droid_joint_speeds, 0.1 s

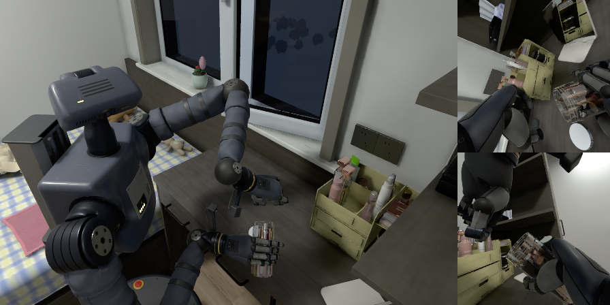R joints 20 17 -68 116 111 85 -62, 497 -27 132, 91 23 -35, 41 -65 64, 37, tips 15 22 125, 20 85 128, 4 63 125, -12 78 122, -28 82 109. L joints 111 18 -107 118 62 -98 89, 490 71 202, 11 40 -91, -99 4 -11, 11, tips 18 -29 107, 17 -66 108, 6 -44 74, -10 -41 65, -21 -39 59. Torso joints 604. Base. Camera 402 -620 880, -5 82 -57, 100 6 0

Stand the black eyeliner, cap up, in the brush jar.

[0.11, 0.26, -0.18, 0.19, 0.28, -0.60, 0.13, 0.77, 0.000, 0.000, 0.000, 0.000, 0.000, 0.000, 0.000, 0.000, 0.000, 0.000, -0.031, -0.012, 0.000, 0.000, 0.000, 0.02, 0.65, -0.30, 0.19, 0.21, -0.04, 0.94, 0.89, 0.000, 0.000, 0.000, 0.000, 0.000, 0.000, 0.000, 0.000, 0.000, 0.000, 0.007, 0.012, 0.000, 0.000, 0.000, 0.006, 0.000, 0.000, 0.00]
